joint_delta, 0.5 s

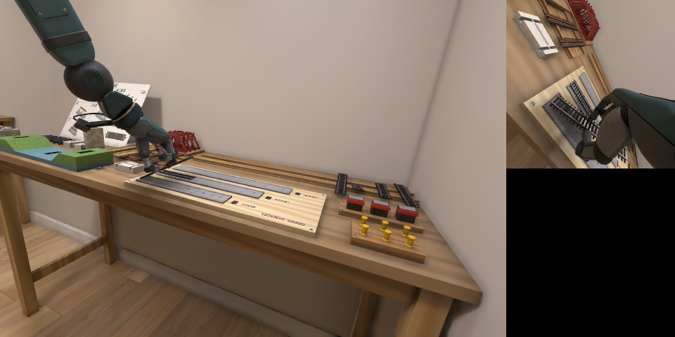R joints 52 43 112 -19 -32, 411 -457 47, -14 -35 -93, 89 -45 3, 14, tips 18 26 107, 17 66 108, 7 44 65. Torso joints 643. Base. Camera -147 -617 226, 96 -9 -27, -8 -99 8

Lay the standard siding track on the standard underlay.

R508547481468489496t499501499i500496499m500500500 B500500500
